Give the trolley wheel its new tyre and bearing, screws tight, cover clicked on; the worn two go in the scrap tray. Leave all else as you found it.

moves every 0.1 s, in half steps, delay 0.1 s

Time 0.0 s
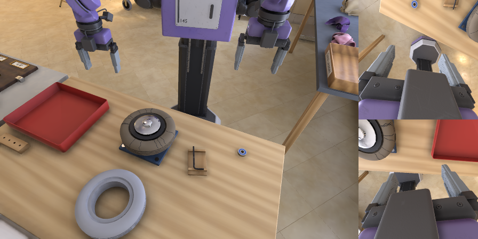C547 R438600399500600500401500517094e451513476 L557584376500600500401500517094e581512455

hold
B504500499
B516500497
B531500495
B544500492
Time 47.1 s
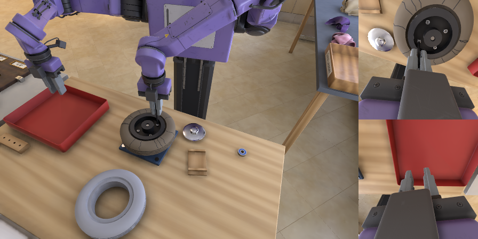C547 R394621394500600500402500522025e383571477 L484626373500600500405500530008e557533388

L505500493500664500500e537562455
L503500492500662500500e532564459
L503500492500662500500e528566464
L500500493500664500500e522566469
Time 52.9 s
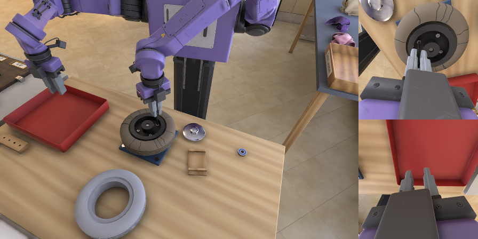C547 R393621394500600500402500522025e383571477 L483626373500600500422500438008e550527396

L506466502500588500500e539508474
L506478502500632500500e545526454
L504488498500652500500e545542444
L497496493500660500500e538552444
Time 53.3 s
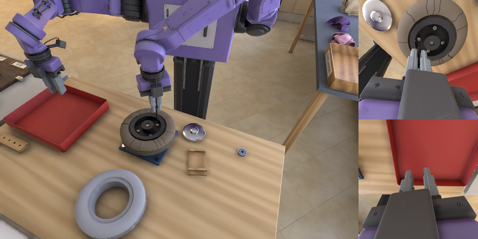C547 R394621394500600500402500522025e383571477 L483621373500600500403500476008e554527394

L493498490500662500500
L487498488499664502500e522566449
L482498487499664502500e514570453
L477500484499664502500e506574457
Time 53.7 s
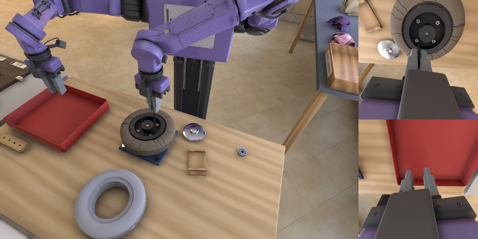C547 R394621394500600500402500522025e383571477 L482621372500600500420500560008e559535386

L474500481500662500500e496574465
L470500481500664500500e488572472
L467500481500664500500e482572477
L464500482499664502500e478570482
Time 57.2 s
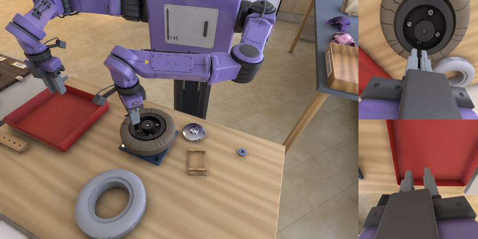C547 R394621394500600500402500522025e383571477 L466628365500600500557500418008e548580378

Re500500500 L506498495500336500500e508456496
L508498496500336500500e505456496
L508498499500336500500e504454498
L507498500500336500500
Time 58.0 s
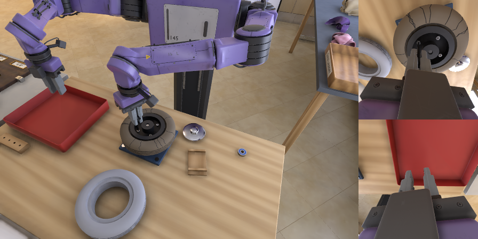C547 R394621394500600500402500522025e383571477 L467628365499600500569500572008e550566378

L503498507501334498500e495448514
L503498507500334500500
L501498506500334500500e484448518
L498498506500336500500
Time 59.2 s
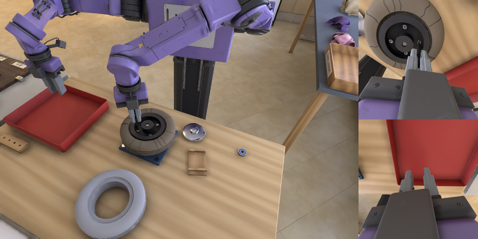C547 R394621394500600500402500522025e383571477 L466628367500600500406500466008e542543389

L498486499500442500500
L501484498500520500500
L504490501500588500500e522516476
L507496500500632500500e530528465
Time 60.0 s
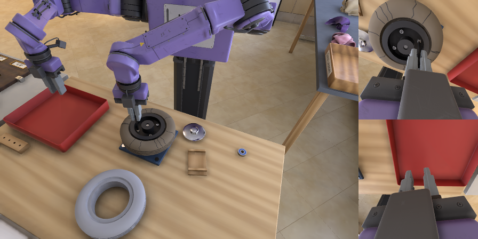C547 R394621394500600500402500522025e383571477 L467626367500600500402500520008e544545387

L506498495500662500500
L505500493500664500500e523552472
L503500492500664500500e517554476
L500500493500664500500e515556479
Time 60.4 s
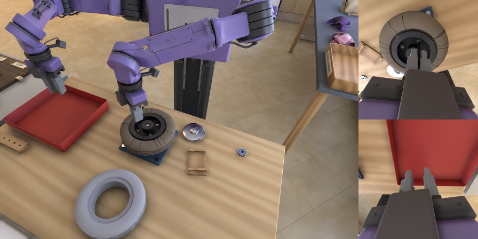C547 R394621394500600500402500522025e383571477 L468626366500600500453500588008e548552382

L500500493500664500500
L499500492500664500500e509550487
L497500493500664500500
L496500495500664500500e501556491
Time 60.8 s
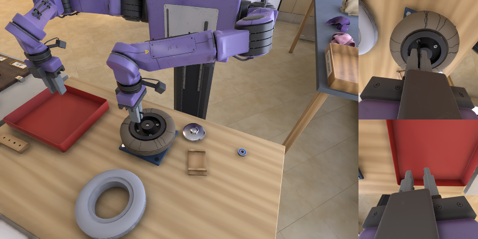C547 R394621394500600500402500522025e383571477 L468626365500600500540500592008e550560379

L495500497500664500500
L494500498500664500500
L492500497500664500500e493550500
L493500500500664500500e496548499
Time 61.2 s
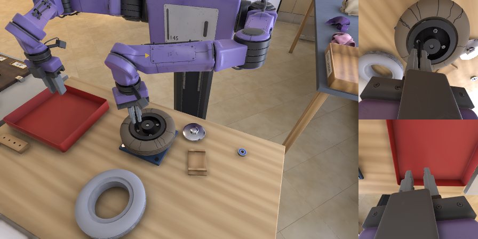C547 R394621394500600500402500522025e383571477 L467626365500600500596500527008e550568378

L493500503500664500500
L495500504500664500500e495544504
L494500505502664501500
L495500507502664501500e493550507
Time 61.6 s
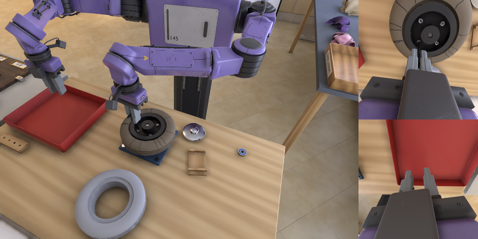C547 R394621394500600500402500522025e383572477 L466626365501600500581500442008e549575378

L498500506500656500500e497548508
L499500504500614500500
L500500503500566500500
hold
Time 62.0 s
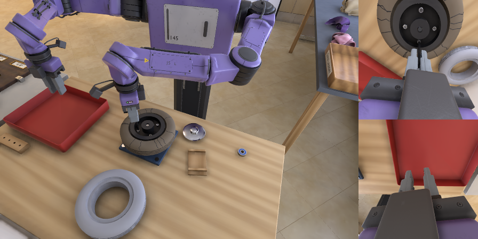C547 R394621394500600500402500522025e383571477 L465626366500600500518500402008e547582379

hold
L500500500500504500500
hold
hold
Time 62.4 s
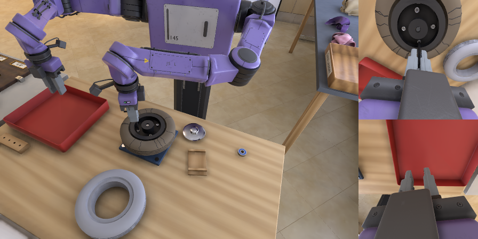C547 R394621394500600500402500522025e383571477 L465626366500600500511500401008e547583379

hold
L502508501
L500516503
L502516501
L500510500
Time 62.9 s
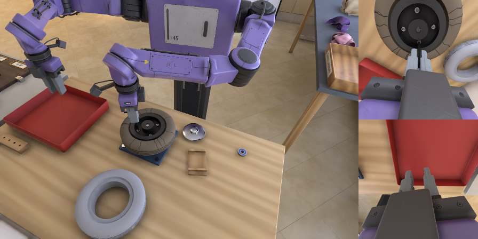C547 R394621394500600500402500522025e383571477 L465628366500600500510500401008e547584379

hold
hold
L501500498500450500500
L501500496500402500500e503476495
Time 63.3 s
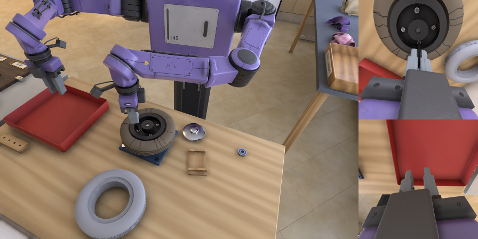C547 R394621394500600500402500522025e383571477 L465628366500600500511500401008e547584379

L503498492500362500500
L503498492500344500500e509464494
L506498492500338500500e512460494
L506498495500336500500e509460494
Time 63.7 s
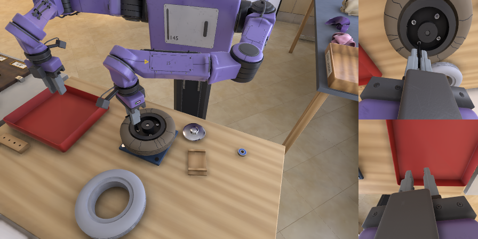C547 R394621394500600500402500522025e383571477 L466628365500600500574500432008e548579378

L508498496500336500500e508458496
L508498499498336499500e507454497
L507498500498336499500
L509498501500336500500e503452500
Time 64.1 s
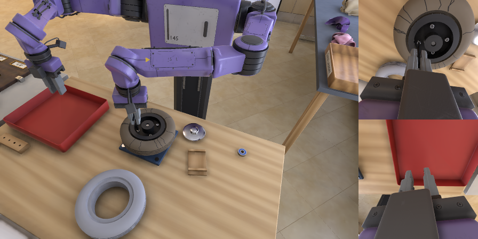C547 R394621394500600500402500522025e383571477 L467628365500600500599500515008e550573377

L508498503500336500500e503452502
L508498503500336500500e504450505
L507498505500336500500e497448508
L504498505500336500500e495448511
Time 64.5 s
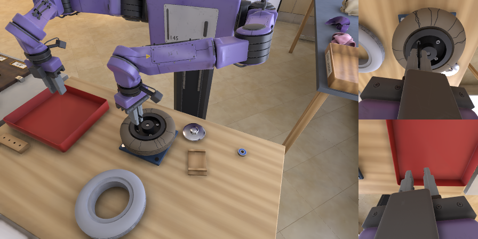C547 R394621394500600500402500522025e383571477 L468628365500600500551500586008e550565378

L503498507500336500500
L500498507500336500500e487448518
L498498506501336498500
L498498506500334500500e481452523
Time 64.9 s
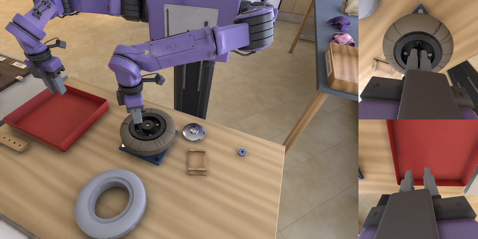C547 R394621394500600500402500522025e383571477 L468628366500600500465500594008e549557380

L497498505500334500500
L495498504500336500500e477456528
L494498501500336500500
L494498501500336500500e473458535
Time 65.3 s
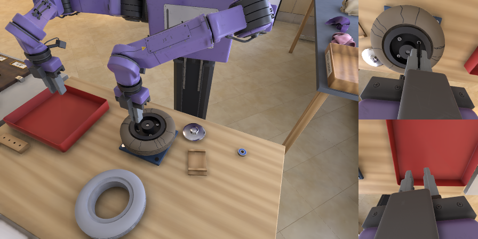C547 R394621394500600500402500522025e383571477 L467628367500600500405500531008e546549384

L494498498500336500500
L495498497500344500500e473466535
L497492498499386502500
L498486499499442502500
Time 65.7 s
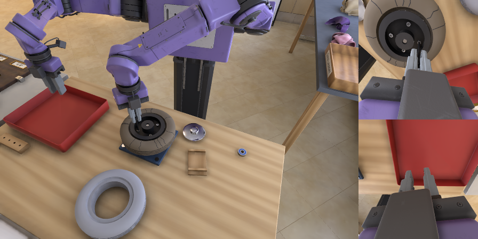C547 R393621394500600500402500522025e383571477 L466628367500600501415501448008e541543389

L503484500499520502500
L504490501500586500500e520516480
L506496502500632500500e526530467
L507500500500652500500
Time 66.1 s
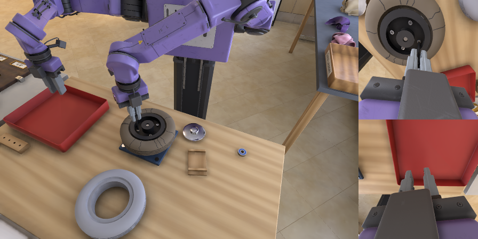C547 R394621394500600500402500522025e383571477 L466626367500600500410500457008e541541390

L507500497500660500500e528542464
L507500497500662500500e527548465
L507500497500664500500
L506498495500664500500e524552470
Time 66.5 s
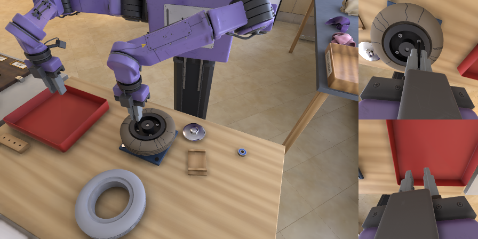C547 R394621394500600500402500522025e383571477 L467626367500600500409500541008e546547384

L505500493498664499500e519552474
L503500492500664500500e516554477
L500500493499664502500e511552481
L500500493500664500500
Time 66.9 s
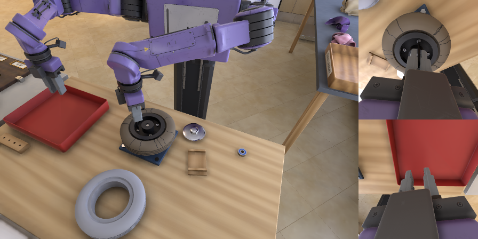C547 R394621394500600500402500522025e383571477 L468626366500600500474500597008e549556380

L497500493499664502500e507552487
L497500493500664500500
L496500495500664500500e500556493
L495500497500662500500
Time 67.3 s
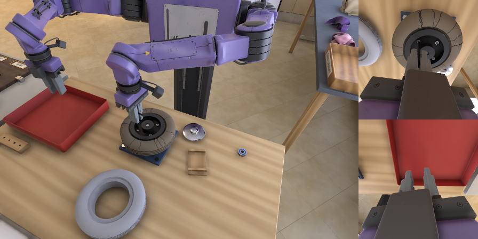C547 R394621394500600500402500522025e383571477 L468626365500600501559500581008e550564378

L494500498499662502500e495554497
L493500500499664502500
L493500500499664502500e492546501
L493500503500664500500e489546505
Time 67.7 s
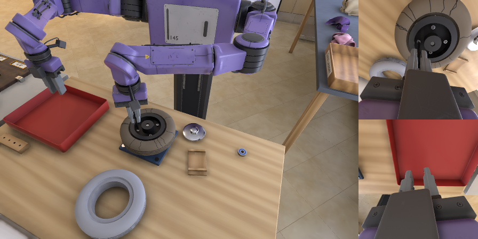C547 R394621394500600500402500522025e383571477 L467626365500600500600500505008e550572377

L495500504500664500500
L494500505500664500500e493542507
L495500507500664500500e494544508
L497500508500656500500e491542509
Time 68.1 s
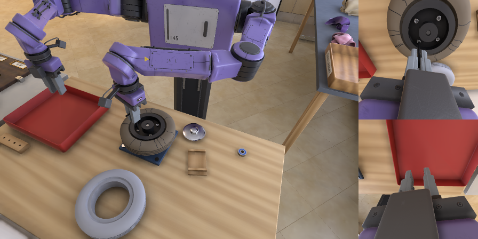C547 R394621394500600500402500522025e383571477 L466626365500600500567500425008e548578378

L499500504500616500500e495532507
L500500503
hold
hold
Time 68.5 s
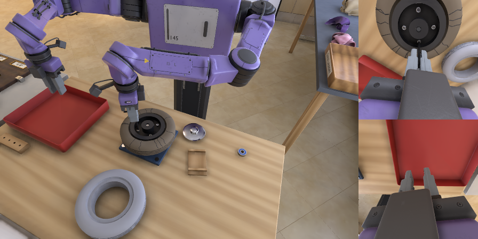C547 R394621394500600500402500522025e383571477 L465626366500600500513500401008e547584379

hold
L500500500500502500500
hold
hold
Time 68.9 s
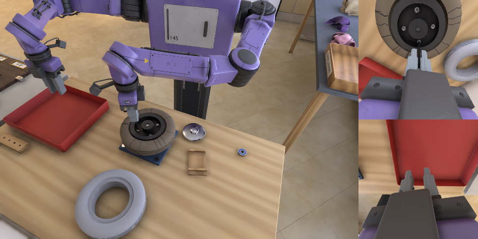C547 R394621394500600500402500522025e383571477 L465626366500600500511500401008e547584379

hold
L502506501
L502512501
L502512501
L502508501
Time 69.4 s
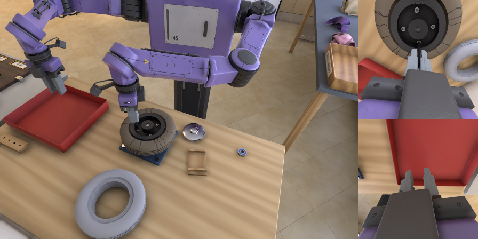C547 R394621394500600500402500522025e383571477 L465627366500600500510500401008e547584379

hold
hold
hold
L501500498500450500500
L502500494500400500500e503478495
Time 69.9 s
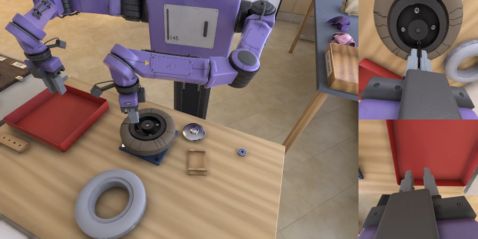C547 R394621394500600500402500522025e383571477 L465628366500600500510500401008e547585379

L503500492500360500500
L505500493500346500500e507466493
L505500493500340500500e507458493
L506498495500338500500e509462494
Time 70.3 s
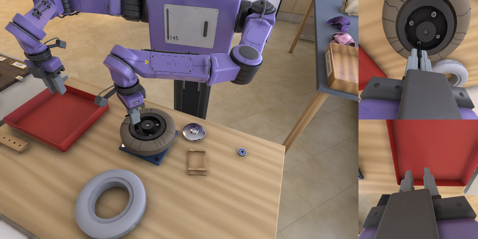C547 R394621394500600500402500522025e383571477 L466628365500600500566500425008e548580378

L507498497500336500500e507458493
L507498497500336500500
L507498500500336500500e507452497
L507498500500336500500
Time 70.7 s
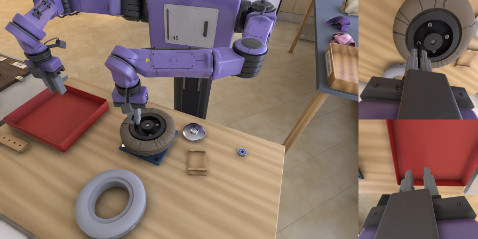C547 R394621394500600500402500522025e383571477 L466628365500600500600500503008e550574377

L508498503500336500500e504456501
L508498503501336498500e499452504
L505498503501336498500e497452508
L504498505501336498500
